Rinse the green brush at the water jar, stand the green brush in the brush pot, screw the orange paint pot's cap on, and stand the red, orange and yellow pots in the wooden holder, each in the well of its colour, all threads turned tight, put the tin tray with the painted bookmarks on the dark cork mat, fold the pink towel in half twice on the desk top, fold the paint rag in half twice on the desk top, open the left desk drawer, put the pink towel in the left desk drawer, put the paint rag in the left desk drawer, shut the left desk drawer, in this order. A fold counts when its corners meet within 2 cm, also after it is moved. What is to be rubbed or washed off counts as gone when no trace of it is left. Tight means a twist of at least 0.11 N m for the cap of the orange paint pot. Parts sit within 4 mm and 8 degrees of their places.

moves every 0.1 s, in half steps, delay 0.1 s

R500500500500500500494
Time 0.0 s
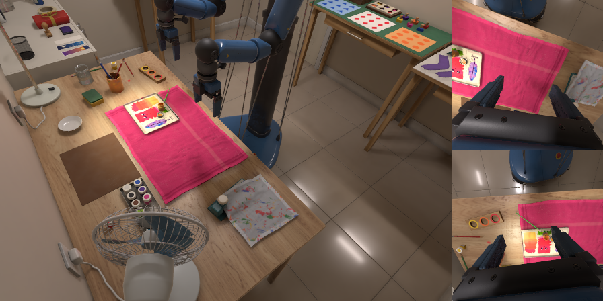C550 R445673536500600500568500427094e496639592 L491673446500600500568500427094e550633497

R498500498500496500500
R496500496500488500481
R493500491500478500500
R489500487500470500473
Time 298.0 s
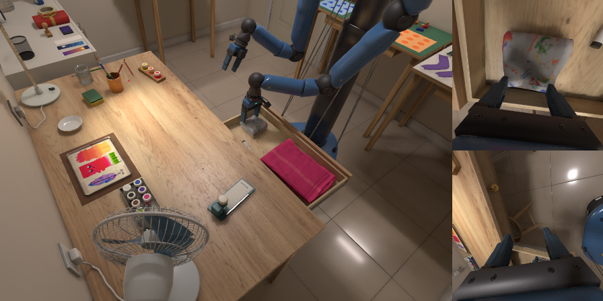C550 R515708563463589472571546553064e606694590 L544748512499600499419499441078e624685505

L500518500
L500512502
L500508500
L500502500
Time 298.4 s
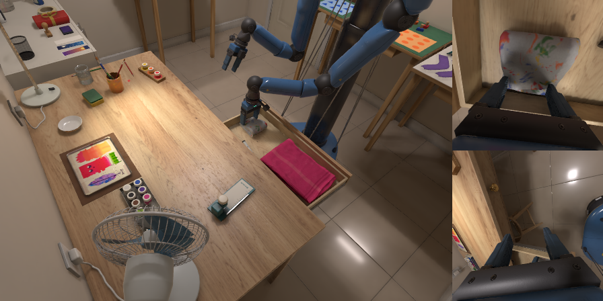C550 R515708562463589472571546553064e606694590 L544751512500600500419500441078e623684505

L502492500
L502480500500500502497
L502464500495500508500
L506452498491500511496
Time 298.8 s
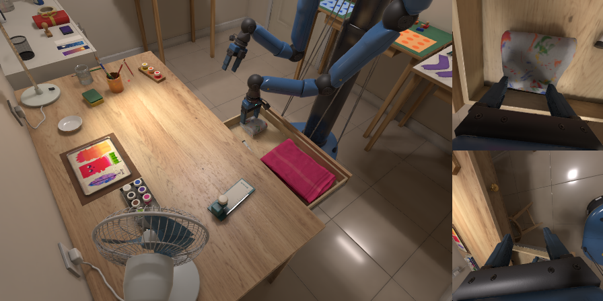C550 R515708562463589472571546553064e606694590 L544748512499600499419498441078e624685505

R502498500500500502500 L517454493489500513500
L525458490489500515500
L531464486489500515496
L535468484489500515500
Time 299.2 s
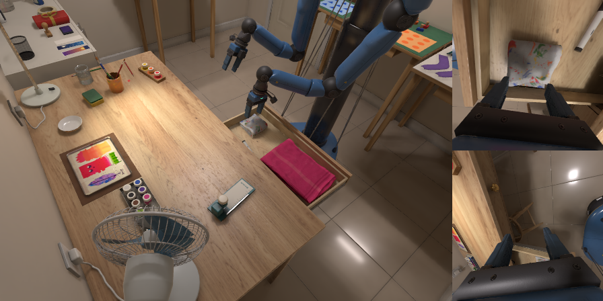C550 R515708562462588472571547553064e607694590 L549737510486599490420483442070e636689505

L537470485487500515496
L541474485487500515500
L539480487491500513496
L533486488493500510500
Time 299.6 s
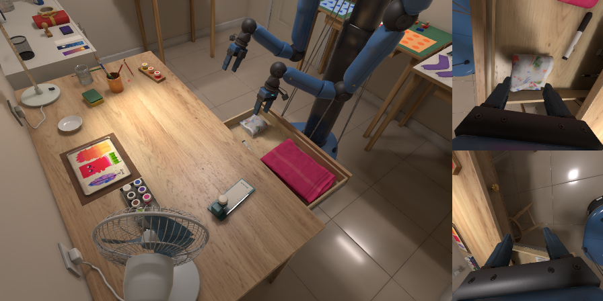C550 R515708562462588472571547553064e607694590 L557731507476595482423470444062e646692505

L525490492493500508496
L516494495
L508498499498500502497
L504500498
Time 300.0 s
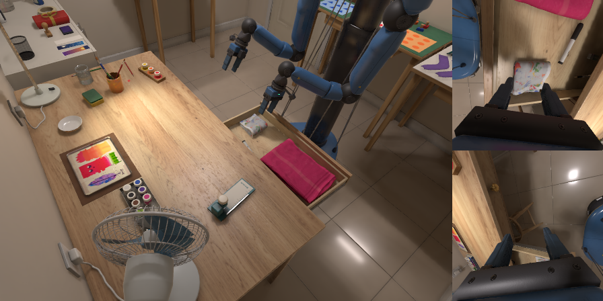C550 R515708562462588472571547553064e607694590 L561729506471593479424465445055e654694503

hold
hold
hold
L513494489500500502495
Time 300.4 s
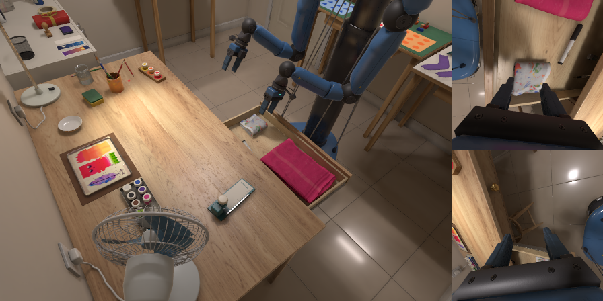C550 R515708562462588472571547553064e607694590 L562730505471593479425464445055e655694503

L530490474498500504500
L549488459496498504496
R500498500 L562486450496498506500
L568488449495500508496
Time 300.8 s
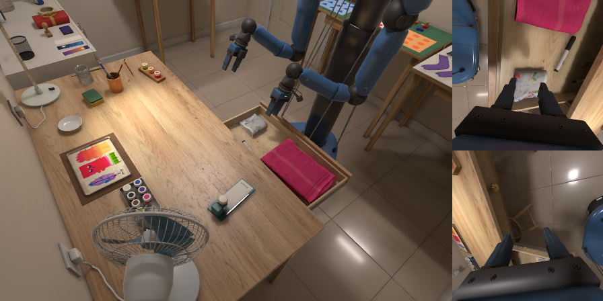C550 R515708562462588472571547553064e607694590 L570727499469592477426461445046e662694502

L572492449496500506500
L572496451496500506496
L574500453496500506500
L575504455496500504496
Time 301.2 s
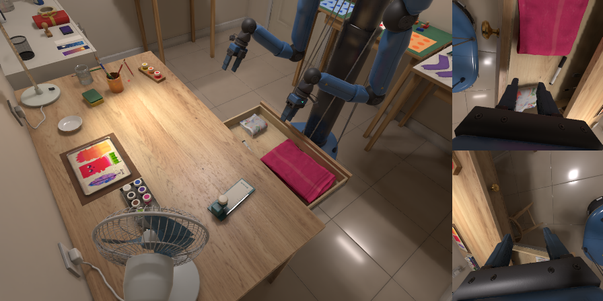C550 R515708562462588472571547553064e606694590 L588726486463589474428455447038e687691501

L577508459496500504500
L577512463496500504496
L577516465496498504500
L576524469496498506496
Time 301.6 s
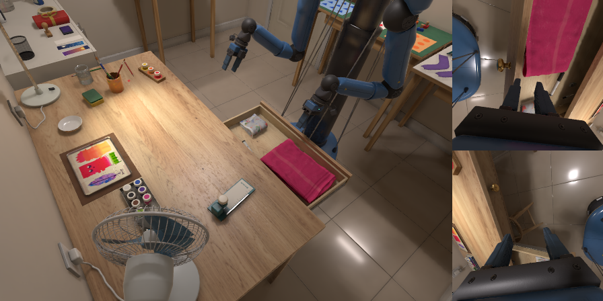C550 R515708562462588472571547553064e606694590 L605728478461588472430452448030e706684509

L574536475496500506500
L563552482496500504496
L547564489496500504500
L521566491496500504496
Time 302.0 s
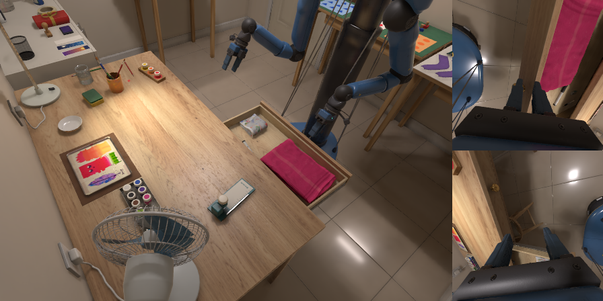C550 R515708563462588472571547553064e606694590 L617737474458585469431448449022e714677522

L499562492498500504500
L487548491498500502496
R500500500 L489530491
L492514495500500500496
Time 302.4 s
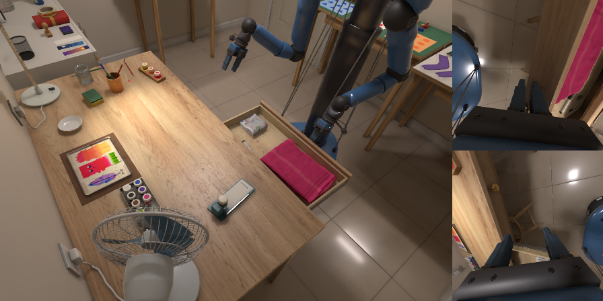C550 R515708562462588472571547553064e606694590 L617750472456584468432446450014e712677525

hold
L500498500500500500497
hold
L498500500500500500497
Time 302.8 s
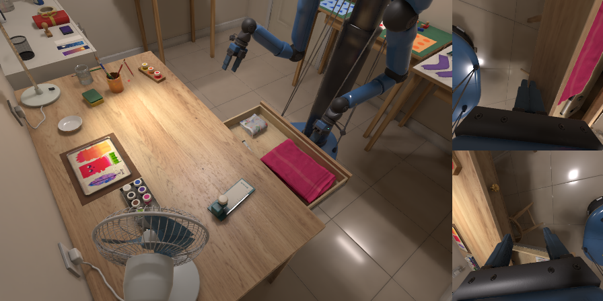C550 R515708563462588472571547553064e606694590 L617750472456584468432446450005e711678525

L494500496
L491500491500500502500
L489500491
L485500491498500502500
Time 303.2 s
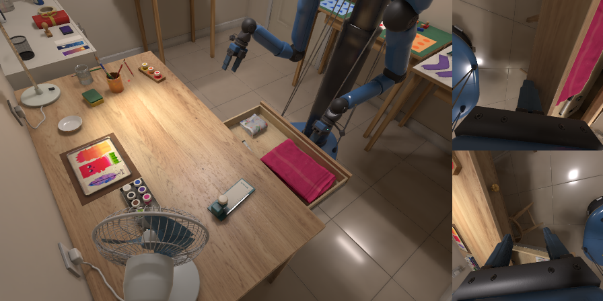C550 R515708563462588472571547553064e606694590 L615751470456584468433445450000e709679525

L473500480496500506500
L454500467493500510500
L441500456491500511500
L437500453491498511500
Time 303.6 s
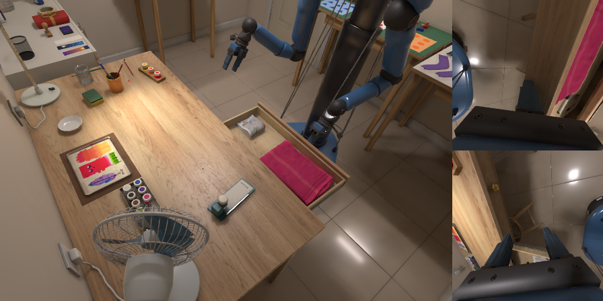C550 R515708563462588472571547553064e607694590 L610751467452581465435441452000e706681524

L439500456491498513500
L443500458489500513500
L445500460489500513500
L443500458489500513500
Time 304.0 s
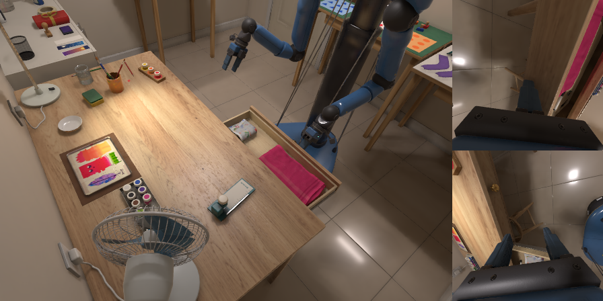C550 R515708563462588472571547553064e606694590 L599751458446574460440433456000e698686521

L441500458491500513500
L443500458491498513500
L443500458491498513500
L443500458489500513500
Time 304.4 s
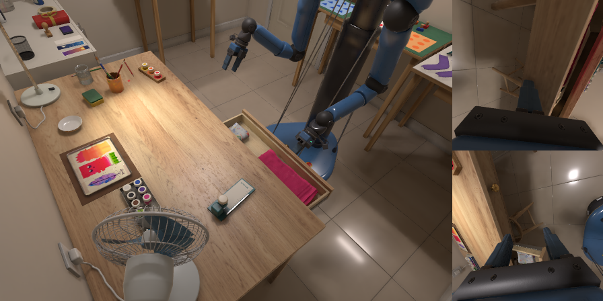C550 R515708563462588472571547553064e606694590 L588751451439566455447425461000e690689517

L443500458491500513500
L445500460491500511500
L445500460491500511500
L443500458493500510500
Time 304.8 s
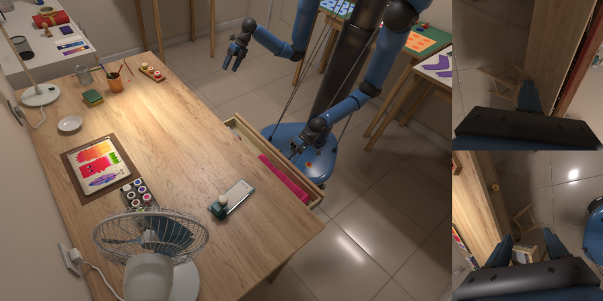C550 R515708563462588472571547553064e606694590 L577751443434557451454418467000e681692512

L443500458493498508500
L443500460493498508500
L445500460495500508500
L445500460495500508500
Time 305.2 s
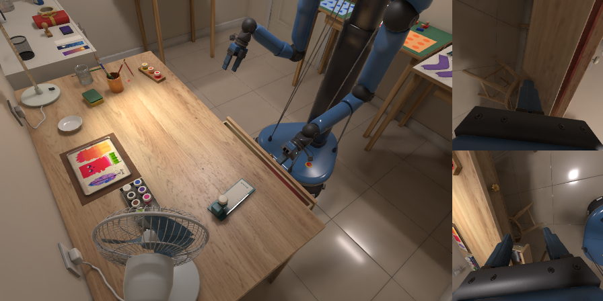C550 R515708563462588472571547553064e606694590 L567751435431551449459414470000e672694506

L445500460496500506500
L445500460496500506500
L445500460
L445500460498500504500
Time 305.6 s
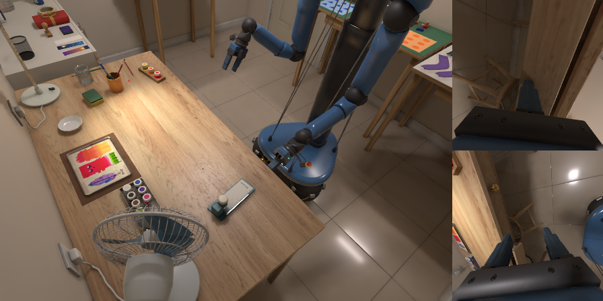C550 R515708563462588472571547553064e606694590 L556751428428546447463411473000e661694500

L449500462
L456500467
L466500475
L473500482
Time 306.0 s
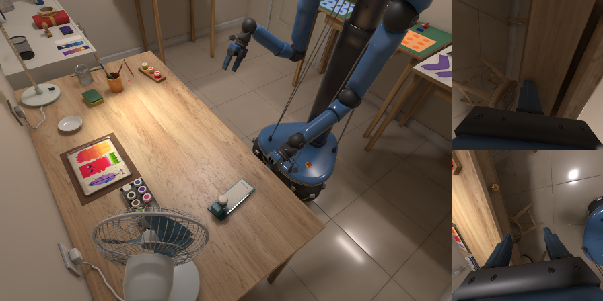C550 R515708563462588472571547553064e606694590 L547751421428544447464410474000e651693493

L481500487
L485500489
L489500491
L487500489
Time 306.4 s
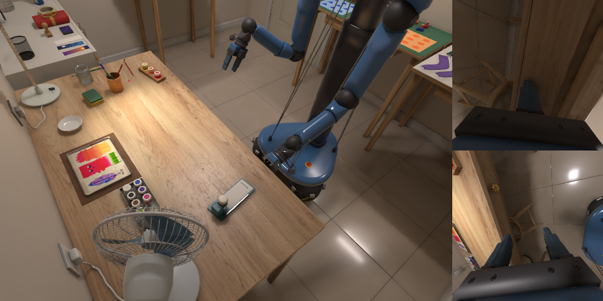C550 R515708563462588472571547553064e606694590 L545751419428545447464410474000e647692490

L487500489
hold
hold
hold
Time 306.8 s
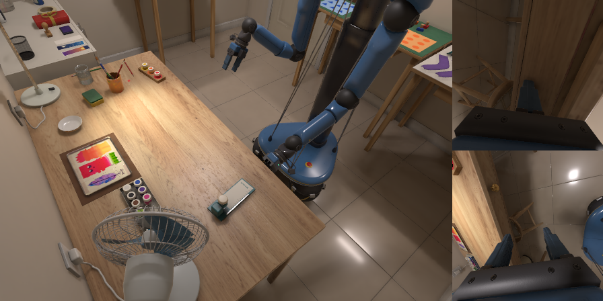C550 R515708563462588472571547553064e606694590 L545751419428544447464410474000e647692490

L483500487
L481500485
hold
hold
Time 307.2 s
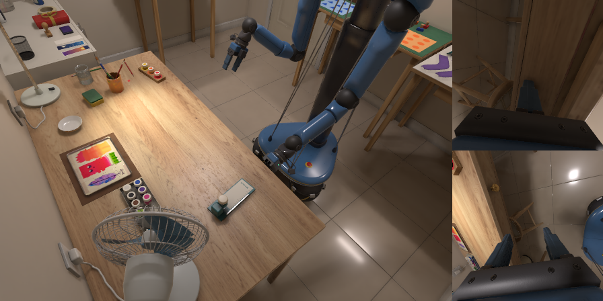C550 R515707563462588472571547553064e606694590 L545751419428545447464410474000e647692490

L496498496
L513498509500498500509
L540494529502498496500
L567486545505500492524
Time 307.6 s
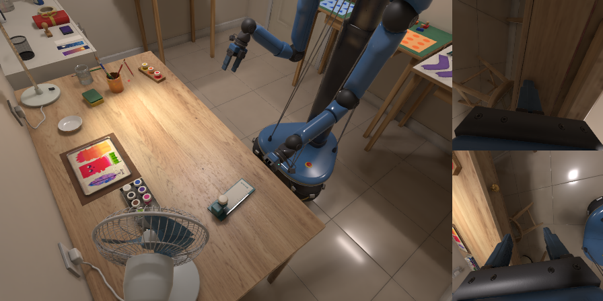C550 R514708562462588473571547553064e606694590 L546751421428545447464411473000e649692491

L575474547507500490500
L571468543509500489519
L567464539511500487500
L566460537513500485516
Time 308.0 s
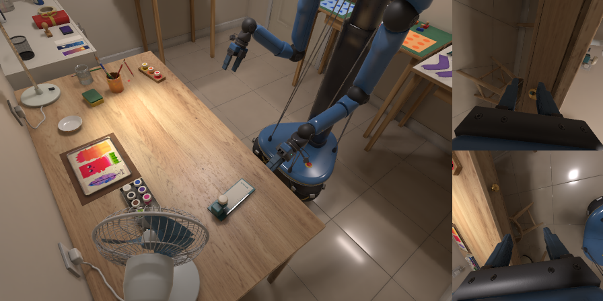C550 R515708563462588472571547553064e606694590 L564744432433556451455417467040e668694504

L562452534513500483500
L560446532513500481516
L558444530513500481500
L556442530513500483513
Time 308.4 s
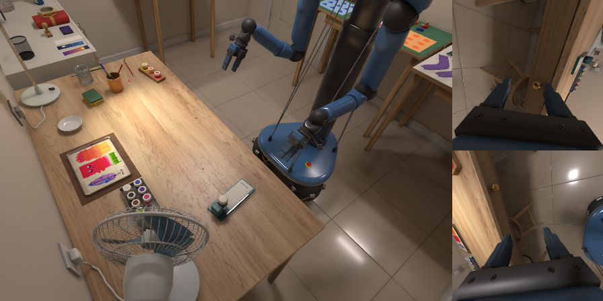C550 R515708563462588472571547553064e606694590 L576735438440567456446426460069e676693509

L554438526513500483500
L552438524513500481509
L547442521511500483500
L539450517511500487504
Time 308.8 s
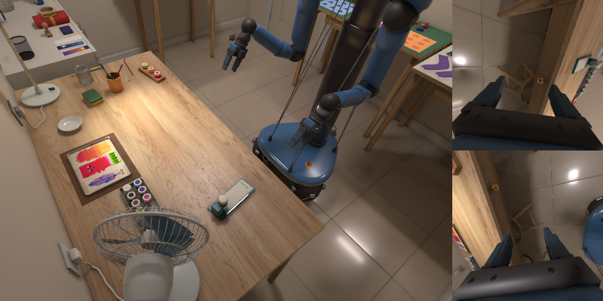C550 R515708563462588472571547553064e606694590 L588721444450579463437438454090e680692513

L529462512509500489500
L518474507505500492500
L508486503502498496500
hold
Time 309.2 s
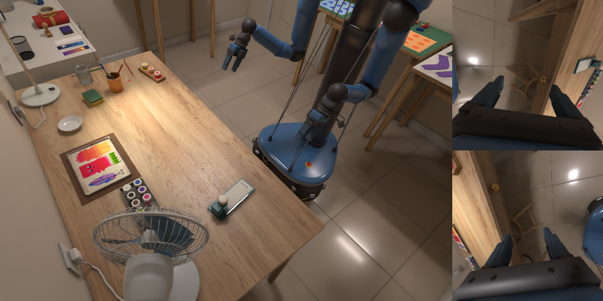C550 R515708563462588472571547553064e606694590 L594714447455583468433445451094e678692513

L500498498
hold
hold
L500500500
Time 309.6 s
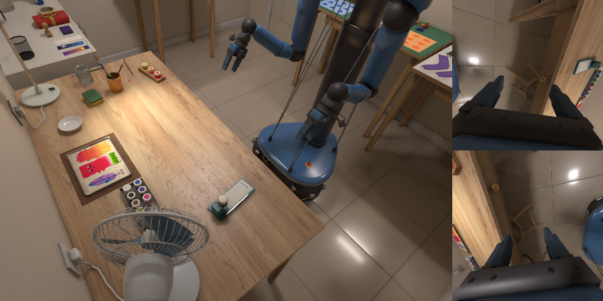C550 R515708563462588472571547553064e606694590 L594713447456584468433445450094e678693512

hold
hold
hold
hold
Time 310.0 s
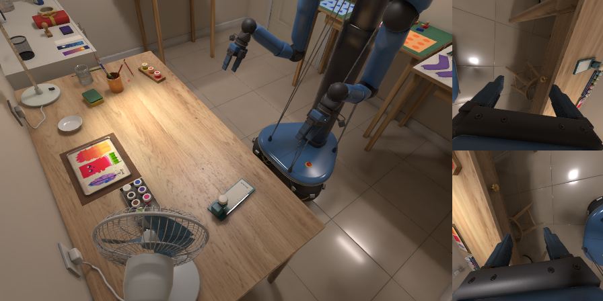C550 R515708563462588472571547553064e606694590 L594713447456584468433445450094e678693512

hold
hold
hold
hold
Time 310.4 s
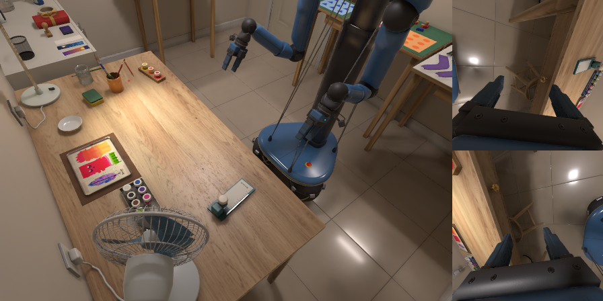C550 R515708563462588472571547553064e606694590 L594713447456584468433445450094e678693512

hold
hold
hold
hold
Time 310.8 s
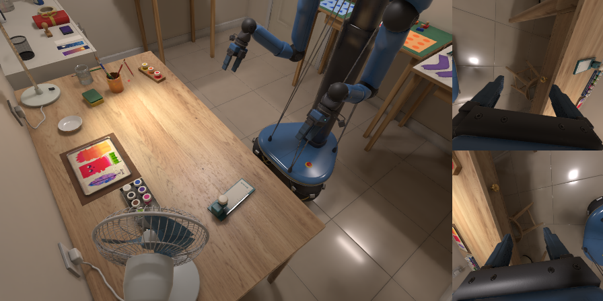C550 R515708563462588472571547553064e606694590 L594713447456584468433445450094e678693512

done
